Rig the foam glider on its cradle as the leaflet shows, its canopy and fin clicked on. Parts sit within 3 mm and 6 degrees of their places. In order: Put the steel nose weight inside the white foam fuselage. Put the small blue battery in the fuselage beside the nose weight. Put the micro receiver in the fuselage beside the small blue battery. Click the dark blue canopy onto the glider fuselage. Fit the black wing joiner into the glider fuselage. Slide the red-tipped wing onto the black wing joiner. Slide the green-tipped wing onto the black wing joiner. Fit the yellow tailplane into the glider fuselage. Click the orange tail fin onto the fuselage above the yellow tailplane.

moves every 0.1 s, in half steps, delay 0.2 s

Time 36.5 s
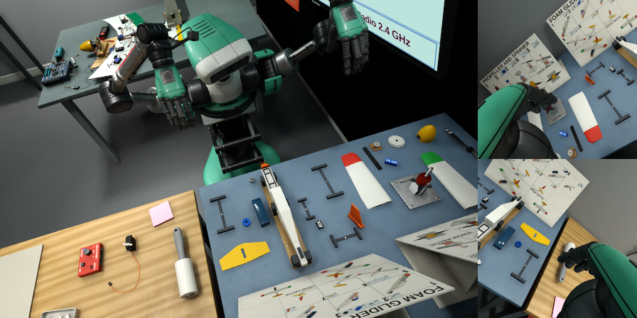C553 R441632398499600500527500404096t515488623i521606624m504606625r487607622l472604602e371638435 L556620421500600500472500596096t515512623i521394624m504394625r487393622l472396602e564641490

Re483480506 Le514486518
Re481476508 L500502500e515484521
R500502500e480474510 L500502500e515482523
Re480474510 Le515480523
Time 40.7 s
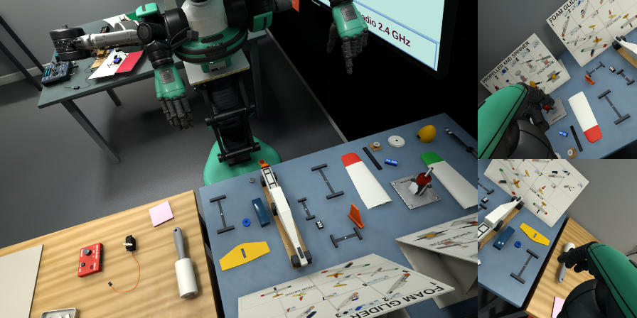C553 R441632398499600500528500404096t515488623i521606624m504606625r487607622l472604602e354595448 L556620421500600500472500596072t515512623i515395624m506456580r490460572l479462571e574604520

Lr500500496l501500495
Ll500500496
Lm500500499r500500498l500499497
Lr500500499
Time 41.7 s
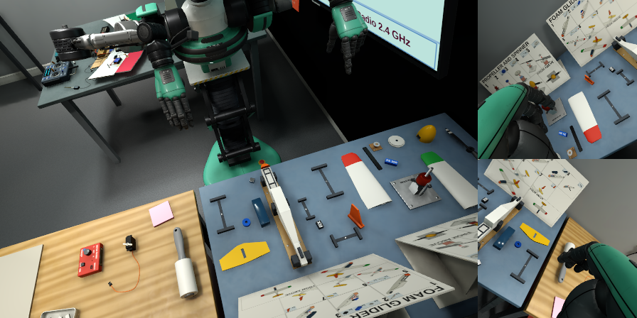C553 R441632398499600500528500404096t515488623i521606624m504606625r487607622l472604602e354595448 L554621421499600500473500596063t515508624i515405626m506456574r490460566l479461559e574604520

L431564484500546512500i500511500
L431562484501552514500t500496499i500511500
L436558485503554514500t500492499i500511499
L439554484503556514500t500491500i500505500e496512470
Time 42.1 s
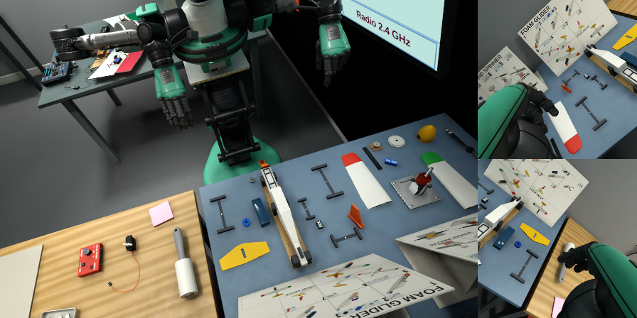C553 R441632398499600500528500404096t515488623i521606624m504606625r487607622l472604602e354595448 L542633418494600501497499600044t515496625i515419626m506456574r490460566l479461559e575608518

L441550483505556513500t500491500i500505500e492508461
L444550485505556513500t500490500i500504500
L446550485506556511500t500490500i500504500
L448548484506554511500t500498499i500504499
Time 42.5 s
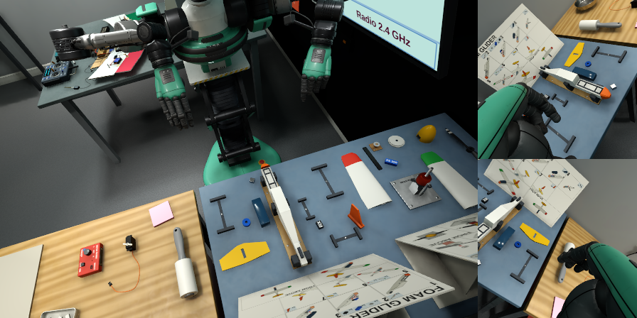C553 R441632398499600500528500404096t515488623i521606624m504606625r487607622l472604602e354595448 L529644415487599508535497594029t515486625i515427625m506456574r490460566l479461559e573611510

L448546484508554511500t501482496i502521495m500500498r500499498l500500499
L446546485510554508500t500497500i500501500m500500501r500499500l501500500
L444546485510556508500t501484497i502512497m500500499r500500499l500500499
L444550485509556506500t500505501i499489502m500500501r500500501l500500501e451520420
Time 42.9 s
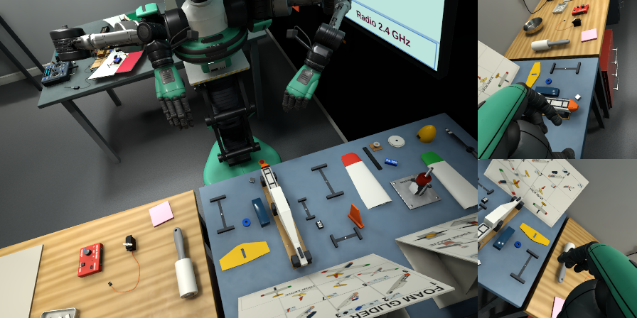C553 R441632398499600500528500404096t515488623i521606624m504606625r487607622l472604602e354595448 L519654413485597519568496574009t515473623i516441623m506456573r490460565l479461559e568615497

L441552483511556506500
L439552482511554504500t499508502
L433558483513554501500
L431560482512554500500
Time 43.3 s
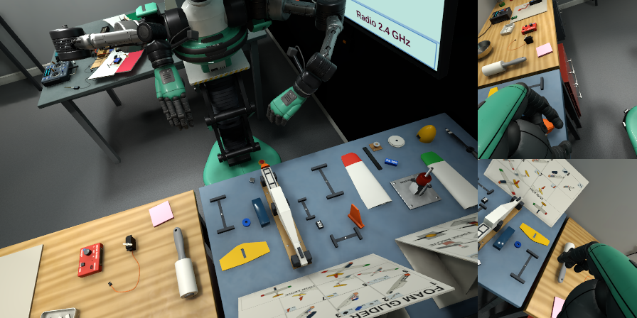C553 R441632398499600500528500404096t515488623i521606624m504606625r487607622l472604602e354595448 L507664410491594532591495542015t516474624i516432625m506456574r490460566l479461560e556620480

L427562482510550500500
L427562482510544500500
L438554486506532499500
L451540490502518498500
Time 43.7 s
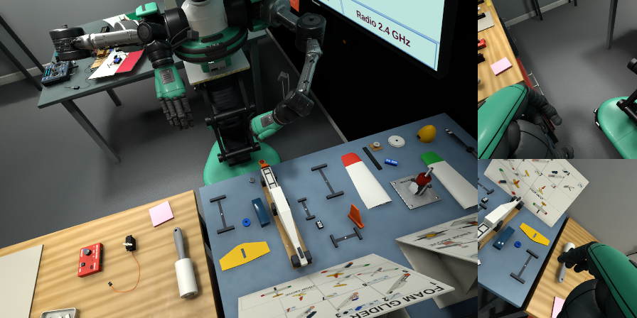C553 R441632398499600500528500404096t515488623i521606624m504606625r487607622l472604602e354595448 L494676407503591541600493507017t515476625i515431625m506456574r490460566l479461560e533627464

L474522493500506498500
hold
L500502500
hold
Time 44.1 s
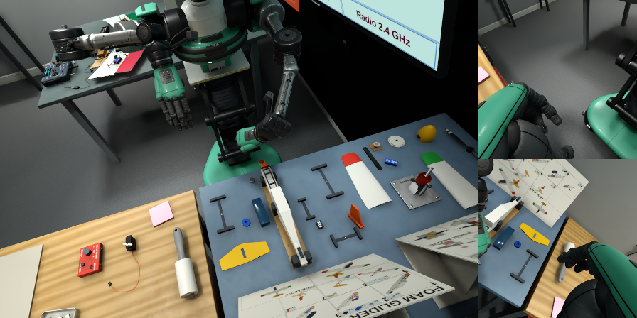C553 R441632398499600500528500404096t515488623i521606624m504606625r487607622l472604602e354595448 L485683405509590542600492495017t515476625i515431625m506456574r490460566l479461560e522629461

L500500500
B501501498
B506506490
B514514477
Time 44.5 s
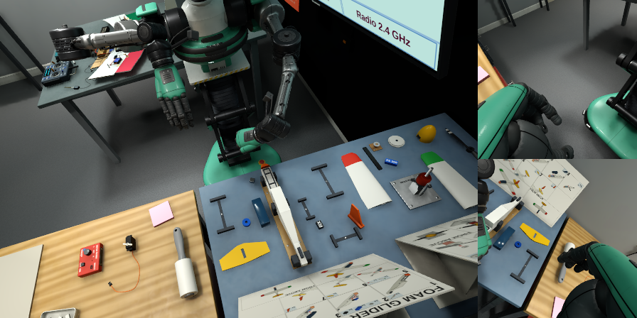C553 R441632398499600500528500404096t515488623i521606624m504606625r487607622l472604602e354595448 L485683405509590542600492495017t515476625i515431625m506456574r490460566l479461560e522630461

B523522463
B530528452
B536532444
B538535440
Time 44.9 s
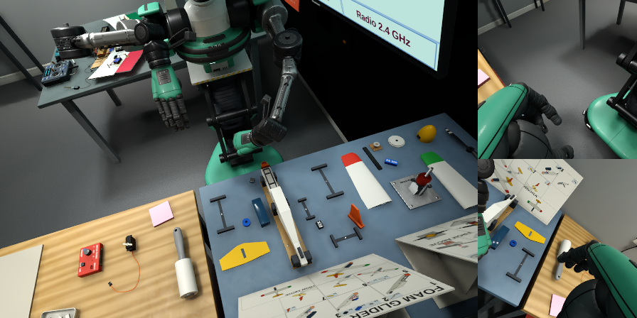C553 R438632395500600500521500402096t515488623i521606624m504606625r487607622l472604602e357595451 L484683399512590541599492488017t515476625i515431625m506456574r490460566l479461560e525630449

B538534440
B535532444
B530527452
B523522462
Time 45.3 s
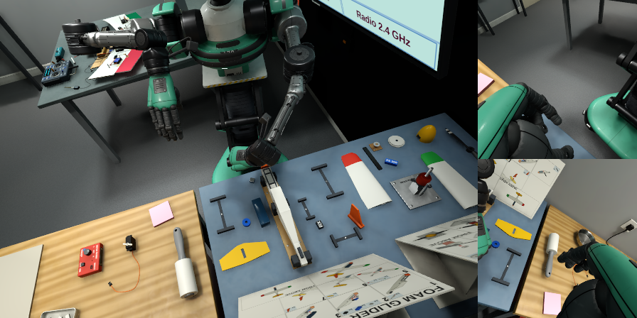C553 R436632386499600500504501400096t515488623i521606624m504606625r487607622l472604602e363595456 L481683383519590539596492472017t515476625i515431625m506456574r490460566l479461560e529630426

B515514476
B507506489
hold
hold
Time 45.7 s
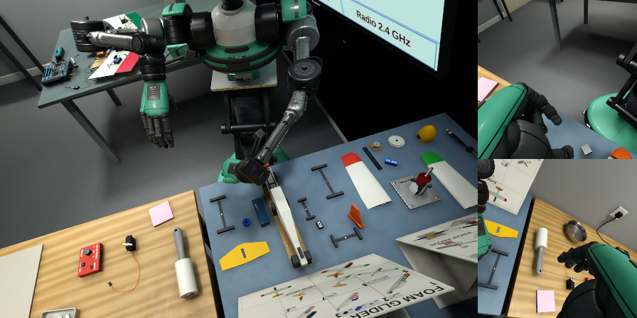C553 R433632381499600501495501400096t515488623i521606624m504606625r487607622l472604602e366595458 L477684374522590537593492463017t515476625i515431625m506456574r490460566l479461560e529630415

hold
hold
hold
hold
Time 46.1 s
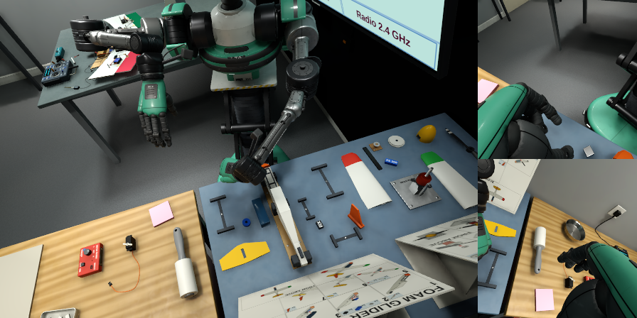C553 R431632383500600500495500400096t515488623i521606624m504606625r487607622l472604602e366595458 L476683375523590536592492463017t515476625i515431625m506456574r490460566l479461560e529630415

hold
hold
L498516502
L500536500
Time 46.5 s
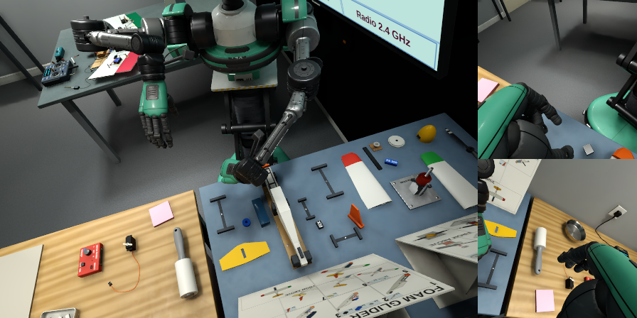C553 R432632382500600501495500400096t515488623i521606624m504606625r487607622l472604602e366595458 L477683375522590537593492463017t515476625i515431625m506456574r490460566l479461560e529630415

L500554500
L498558500
L498554500
L498540500
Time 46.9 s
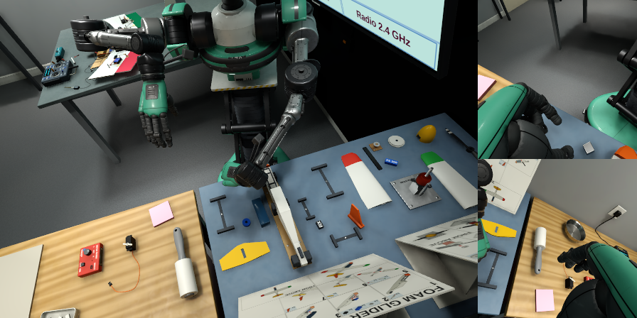C553 R432632382500600500495500400096t515488623i521606624m504606625r487607622l472604602e366595458 L477691375522590537593492463017t515476625i515431625m506456574r490460566l479461560e526634416

L500522500
hold
hold
hold
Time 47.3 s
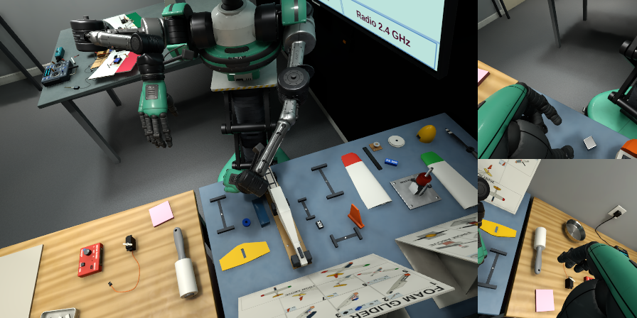C553 R432632382500600500495500400096t515488623i521606624m504606625r487607622l472604602e366595458 L476698375522590537592492463017t515476625i515431625m506456574r490460566l479461560e523637417

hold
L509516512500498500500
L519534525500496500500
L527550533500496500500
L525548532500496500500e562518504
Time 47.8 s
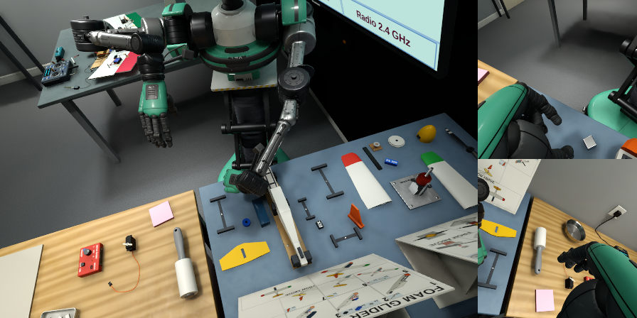C553 R432632382500600500495500400096t515488623i521606624m504606625r487607622l472604602e366595458 L477700376522590537593492463017t515476625i515431625m506456574r490460566l479461560e529638417

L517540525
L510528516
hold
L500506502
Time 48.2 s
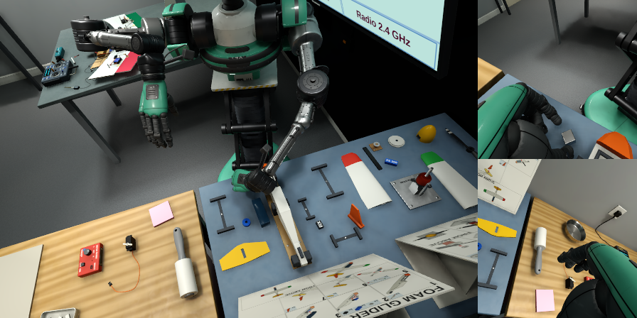C553 R432632382500600500495500400096t515488623i521606624m504606625r487607622l472604602e366595458 L482709382522590537593492465017t515476625i515431625m506456574r490460566l479461560e539642417

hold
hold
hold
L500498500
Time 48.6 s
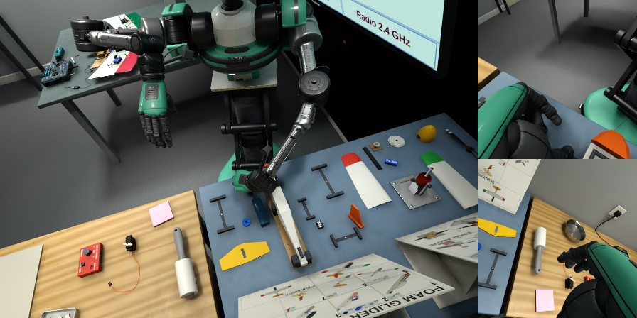C553 R432632382500600500495500400096t515488623i521606624m504606625r487607622l472604602e366595458 L482711382522590537593492465017t515476625i515431625m506456574r490460566l479461560e539642418

L499486496498500500500t500501500i500499500
L496466491495500503500
L495442487483500508500
L497426486470500514500
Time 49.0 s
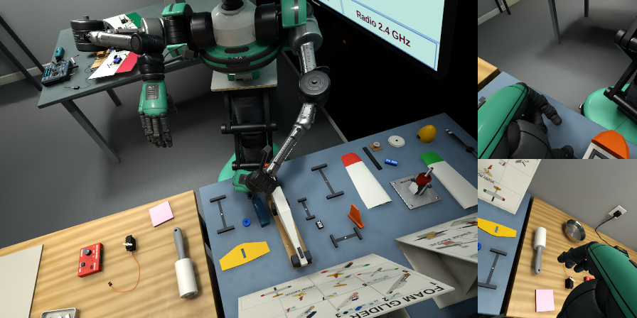C553 R432632382500600500495500400096t515488623i521606624m504606625r487607622l472604602e366595458 L482709382522591536593492465018t515476625i515430625m506456574r490460566l479461560e540641417

L500418490457500519500e598452508
L503420493451498522500e602454518
L504426491450498525500e593464526
L504436481450500525500e577478529
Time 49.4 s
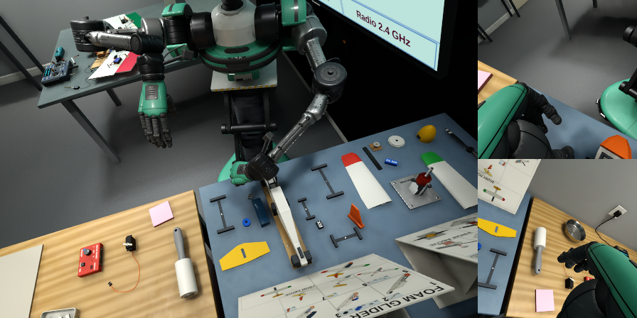C553 R432632382500600501495501400096t515488623i521606624m504606625r487607622l472604602e366595458 L481695378512598515594494467019t515477625i515430625m506456574r490460566l479461560e557632419

L503470473451500522500e561494528
L502522469455500519500
L500556471466500515500
L501560477480500510500
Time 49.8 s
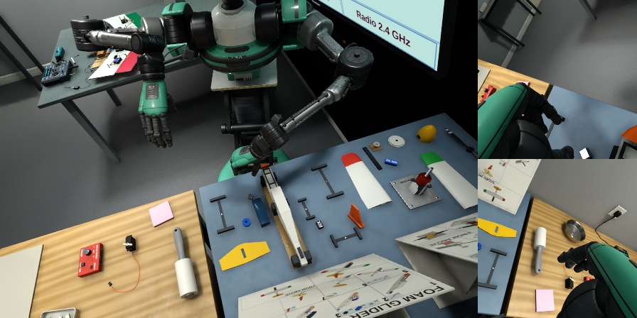C553 R432632382500600500495500400096t515488623i521606624m504606625r487607622l472604602e366595458 L481685373496598480595498469019t515477625i515430625m506456574r490460566l479461560e570631424

L501542485489500506500
L501522494
hold
hold
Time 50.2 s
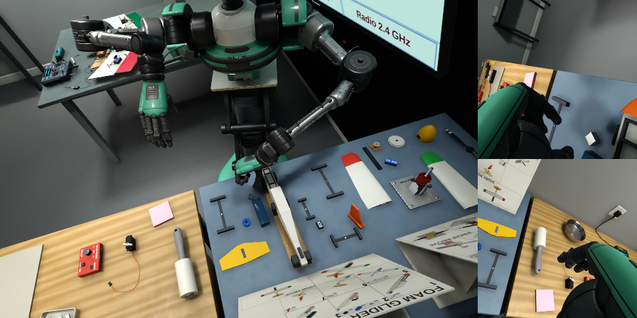C553 R432632382500600501495500400096t515488623i521606624m504606625r487607622l472604602e366595458 L481695368489594467595500469019t515477625i515430625m506456574r490460566l479461560e571636426

hold
L498504521t500498500i499501500
L498512539t500491498i500506499m500500499l500500499
L499526545t500499500i500501500m500500501l501500500
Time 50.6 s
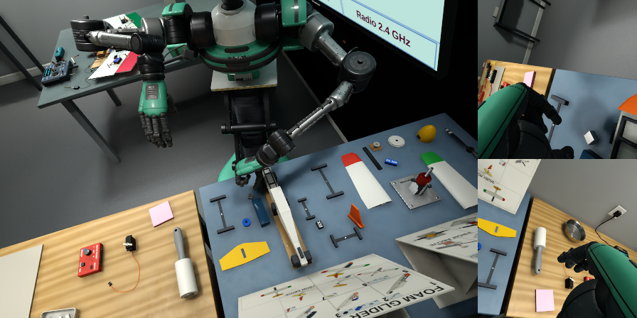C553 R432632382500600500495500400096t515488623i521606624m504606625r487607622l472604602e366595458 L480696369489594467595500469018t515477625i515430625m506456574r490460566l479461560e572636426

L499536533t500501500m500500501e510506508
L499540494m500500501
L499538457
L500534449
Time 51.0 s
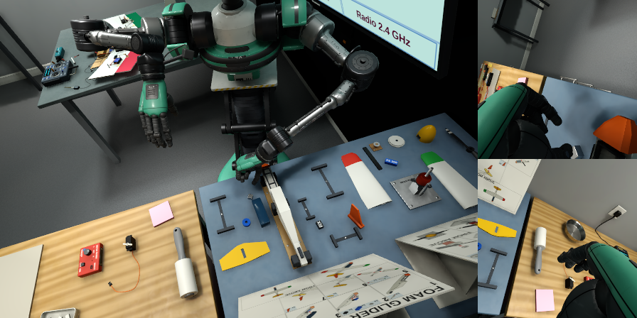C553 R432632382500600500495500400096t515488623i521606624m504606625r487607622l472604602e366595458 L480702375489594467595500469016t515475624i515431625m506457575r490460566l479461560e573638428

L501532467
L501526484
L499520494500498500500
L500510498
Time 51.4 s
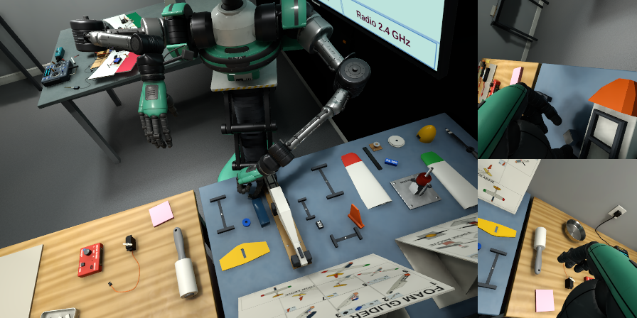C553 R432632382500600501495501400096t515488623i521606624m504606625r487607622l472604602e366595458 L480709367489594467595500469016t515475624i515431625m506457575r490460566l479461560e568642426

hold
hold
hold
hold
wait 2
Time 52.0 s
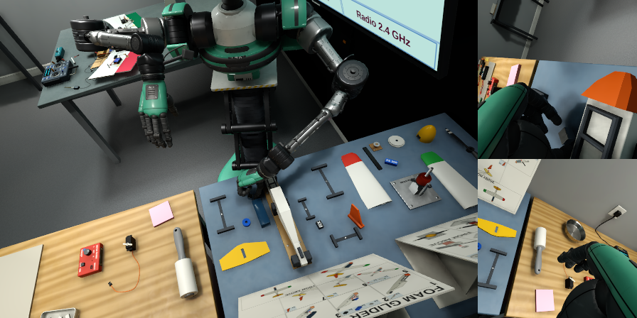C553 R432632382500600500495500400096t515488623i521606624m504606625r487607622l472604602e366595458 L480710367490594467595500470016t515475624i515431625m506457575r490460566l479461560e567643426

hold
L500498500
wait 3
L500506502500502502500
L500512502500504502500
L500512502
L500506500
hold
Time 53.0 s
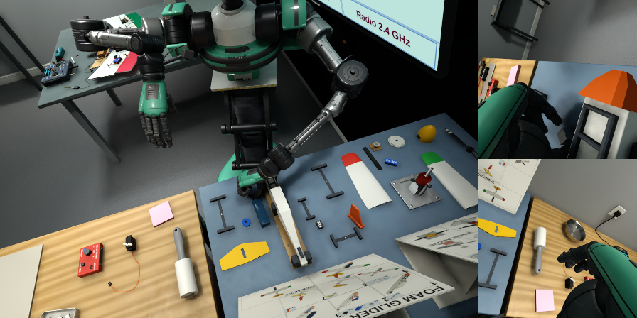C553 R432632382500600500495500400096t515488623i521606624m504606625r487607622l472604602e366595458 L480712367488594468595501468016t515475624i515431625m506457575r490460566l479461560e567644426

hold
L500498500t500495500i499504500
L500496502
Lt500495500i500504500
L500496500t500496500i500505500
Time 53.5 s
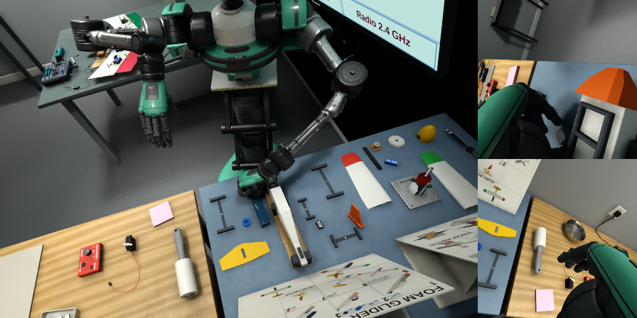C553 R432632382500600500495500400096t515488623i521606624m504606625r487607622l472604602e366595458 L480711367489594468595501468011t515472624i515434625m506457575r490460566l479461560e567644426

L500498500t500496500
Li500505500
Lt500496500i501505500
Lt500498499i500503499m500500499
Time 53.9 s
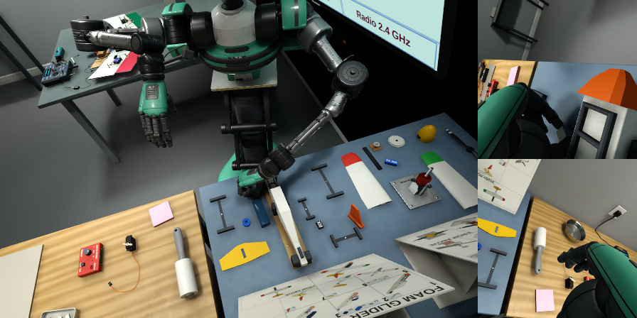C553 R432632382500600500495500400096t515488623i521606624m504606625r487607622l472604602e366595458 L480711367488594468595501468005t515468624i515438626m506457575r490460566l479461560e567644426

Lt501493498i501506498m500500497r500500498l500500498
Lt501492497i501508497r500500497
Lt501491498m500500497l500500497
Lm500500497r500500497
L500500500m500500497r500500497l501500497
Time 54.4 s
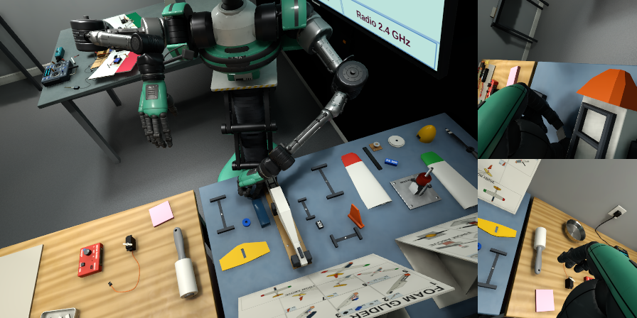C553 R432632382500600500495500400096t515488623i521606624m504606625r487607622l472604602e366595458 L480711367488594468595501468004t515467624i516439625m507456572r490460563l479461557e567644426

Lm500500497
Li501508498m500500497r500500497l500499498
Lm500500497l500500498
Lm500500497r500499497l500500498
Lt501496499i501504499m500500499r500500499l500500499
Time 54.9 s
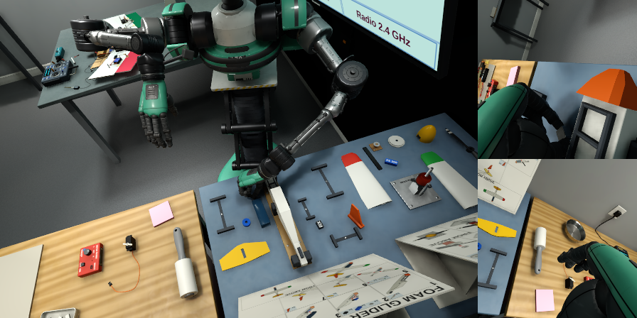C553 R432632382500600500495500400096t515488623i521606624m504606625r487607622l472604602e366595458 L480711367488594468595501468004t515467624i515439625m507456567r491460560l479460554e567644426

Lt500499500i500500499m500500502r500500502l500500501
Lt500501500i500499500m500500502r500500502
Lt500502500i500498500
Lt500502500i500498500
Lt500503500i500497500
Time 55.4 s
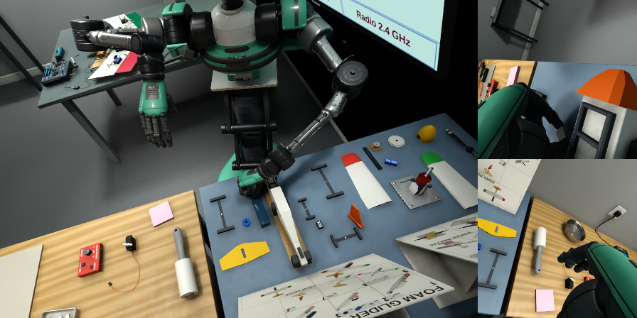C553 R432632382500600500495500400096t515488623i521606624m504606625r487607622l472604602e366595458 L480711367488594468595501468006t515468625i515438625m507456567r491460560l479460554e567644426

Lt500506500i499495500m500500502r500500502l500500502
Lm500501504l500501504
hold
Lm499501503r499500502l500500502
